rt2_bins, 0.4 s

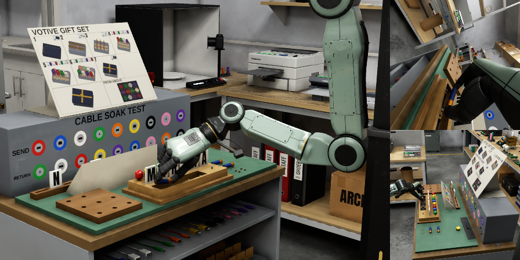R 490 161 73, 57 5 -82, 19 96 19, 28, tips 19 24 148, 20 87 150, 8 54 75, -13 52 67. Base. Camera -462 1568 627, 51 -83 -24, -85 -52 1

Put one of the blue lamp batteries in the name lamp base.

0 130 128 124 128 128 130 228 128 128 128 128 128 128 128 128 128 128 128 128 128 128 128
